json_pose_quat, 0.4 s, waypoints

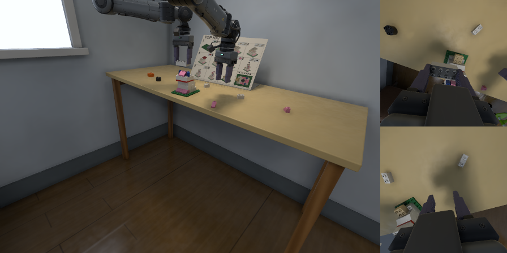R 276 -198 831, -1 0 -100, -15 -99 0, 46. L 232 27 886, 0 0 -100, 22 -97 0, 62. Base. Camera -490 -669 1026, 67 58 -46, 67 -74 5
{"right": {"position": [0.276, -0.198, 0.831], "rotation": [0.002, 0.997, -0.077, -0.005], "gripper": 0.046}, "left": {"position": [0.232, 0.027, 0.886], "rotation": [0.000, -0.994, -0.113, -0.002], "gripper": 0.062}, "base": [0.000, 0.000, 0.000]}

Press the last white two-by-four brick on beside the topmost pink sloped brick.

{"right": {"position": [0.325, -0.263, 0.796], "rotation": [0.000, 0.955, 0.297, -0.004]}, "left": {"position": [0.201, -0.034, 0.879], "rotation": [0.000, -0.997, -0.081, -0.001], "gripper": 0.053}}
